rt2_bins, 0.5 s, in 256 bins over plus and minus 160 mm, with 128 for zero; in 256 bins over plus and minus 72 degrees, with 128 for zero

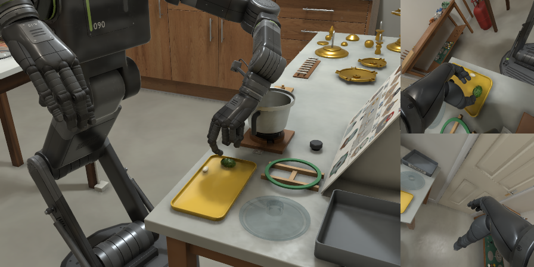R 424 -379 320, 0 0 -100, 100 0 0, 96, tips 15 -12 123, 21 106 124, 4 106 125, -13 107 122, -28 104 102. L 414 50 64, 0 0 -100, 31 95 0, 41, tips 15 -19 124, 24 -75 125, 6 -74 125, -10 -40 66, -21 -39 60. Base. Camera 991 -700 584, -59 67 -46, 76 65 -3

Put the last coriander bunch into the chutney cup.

0 128 128 128 128 128 128 0 128 128 128 128 128 128 128 128 128 128 128 128 128 128 128 128 128 104 127 128 119 147 128 128 128 128 128 128 128 128 128 128 128 128 128 128 128 128 128 128
